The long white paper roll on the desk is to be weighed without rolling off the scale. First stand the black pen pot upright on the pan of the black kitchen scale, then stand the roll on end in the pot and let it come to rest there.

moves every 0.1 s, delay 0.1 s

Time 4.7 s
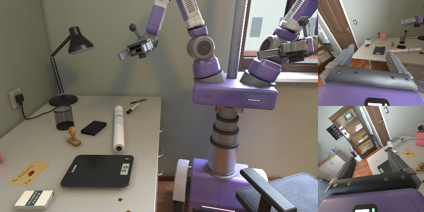C522 R472538474473509404410533529094e520466542 L590531441405507468472536589094e662467501

hold
R495503501501501500500
R487508503502502499500
R475516507505504497500
R465523510509508495500
R459527512512511494500
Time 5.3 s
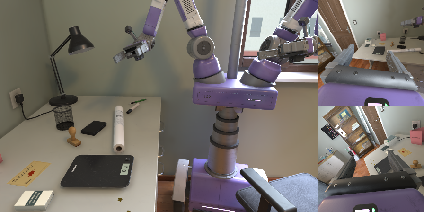C522 R462544477467517407414534537094e515468541 L590531441406507468472536589094e662467501

R457528513513512493500
R456529513514512492500
R456529513514512492500
R456529514514512493500
R457529514514512493500
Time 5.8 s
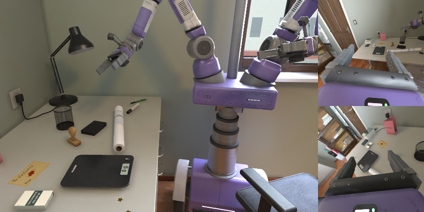C522 R439559484453544423429533562094e508472539 L590531441406507468472536589094e662467501

R456529514513512493500
R455529515512511494500
R454530515512511494500
R454532515512511494500
R456532514512510494500
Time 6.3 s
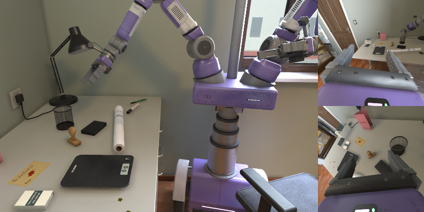C522 R415575491446565446447524581094e495481535 L590531441406507468472536589094e662467501

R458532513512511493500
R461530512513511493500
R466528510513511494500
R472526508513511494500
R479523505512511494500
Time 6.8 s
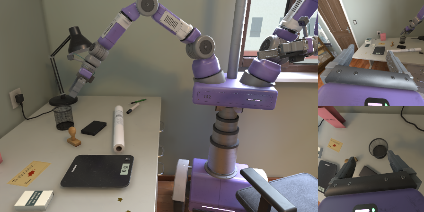C522 R396591498448581473466510594094e484496520 L590531441406507468472536589094e662467501

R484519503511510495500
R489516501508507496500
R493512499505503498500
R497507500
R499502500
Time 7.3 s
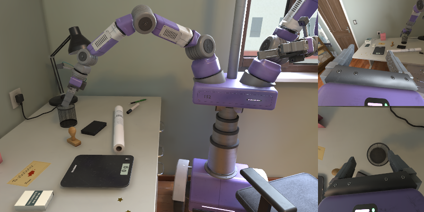C522 R390599498450586488476500597094e483508505 L590531441406507468472536589094e662467501

hold
hold
R502501508500502500500
R503502516500503500500
R505502524500504499500
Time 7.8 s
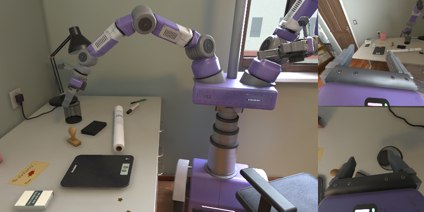C522 R391599501450586489478500598094e483507506 L590531441405507468472536589094e662467501

R506502527500504499500
R506502524500504499500
R505502517500503499500
R502501509
hold
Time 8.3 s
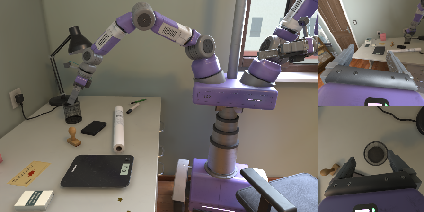C522 R393600511451587492484500599094e482505511 L590531441405507468472536589094e662467501

hold
hold
R498506505500501500500
R496512511500502500500
R492519508
R488521502500501500495
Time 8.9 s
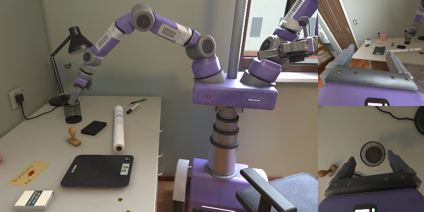C522 R392604514451587493486500599094e480508512 L590531441406507468472536589094e662467501

R489520499
R491515499
R495508499
R499503499500500500495
hold
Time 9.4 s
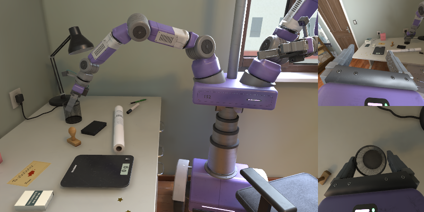C522 R388611514451587493487500599084e477516511 L590531441406507468472536589094e662467501

R500499500500500500495
hold
R500500500500500500495
hold
R500500500500500500495
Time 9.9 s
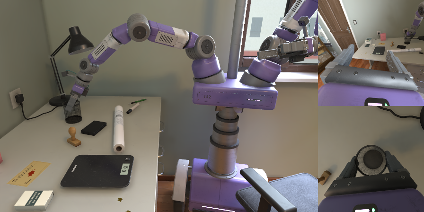C522 R388611514451587493487500599078e477516511 L590531441406507468472536589094e662467501

hold
R500499500
R500491500
R500479500500499500500
R500464500500497501500
R502454497500494500500
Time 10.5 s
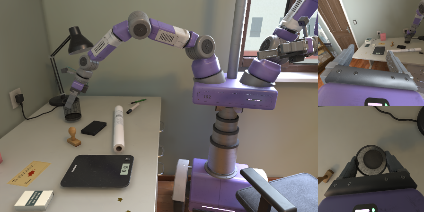C522 R388603514451587492485500599078e479511511 L590531441406507468472536589094e662467501

R508453484500490500500
R515461471500488500500
R521476459500489500500
R524489453500491500500
R526497449500491500500
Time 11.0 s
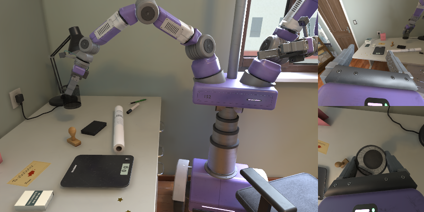C522 R396586498453587483467500594078e488497508 L590531441406507468472536589094e662467501

R527499448500491500500
R527500449500491500500
R527500449500491500500
R527500449500491499500
R527500449500490499500
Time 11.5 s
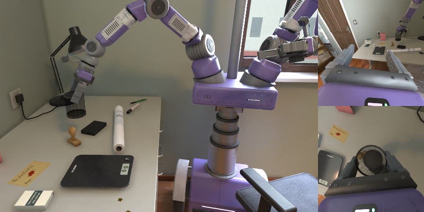C522 R410586470457587476452500587078e496493499 L590531441406507468472536589094e662467501

R527499449500490500500
R527499449499491500500
R527500449499491500500
R527500449500491500500
R527500449500491500500
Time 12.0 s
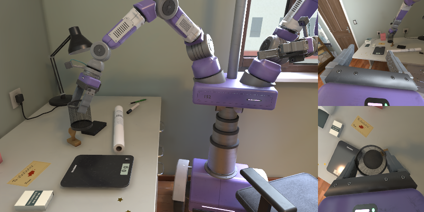C522 R425586443462587469437500578078e504494488 L590531441406507468472536589094e662467501

R527499450500491500500
R527500450500491500500
R527502450500491500500
R524509454499492500500
R521517461499493500500
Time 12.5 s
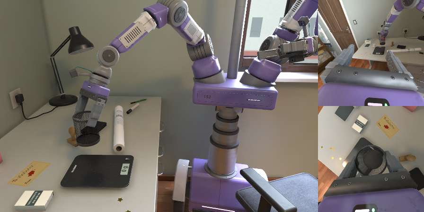C522 R439588417467587463425500567078e512501477 L591531441406507468472536589094e662467501

R514525473
R508529484
R503527494
R501521498
R500511500
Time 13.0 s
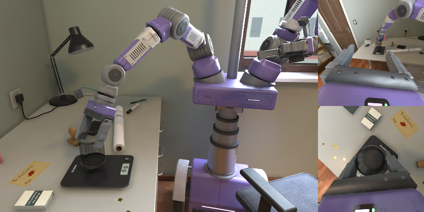C522 R443601409468587461423501564078e511511472 L590531441406507468472536589094e662467501

hold
hold
hold
hold
R500504500
R500509500
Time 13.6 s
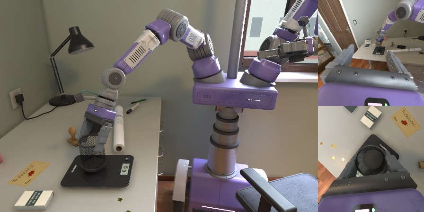C522 R443603409468587461423501564078e511512471 L590531441406507468472536589094e662467501

R500512500
R500510500500500500516
R500506501
hold
R500501500
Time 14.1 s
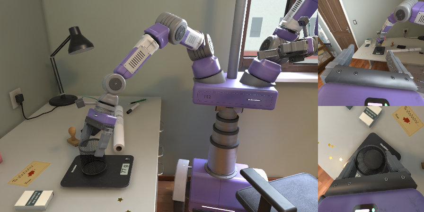C522 R443607409468587461423501564094e510514471 L590531441406507468472536589094e662467501

hold
hold
hold
hold
R503492504
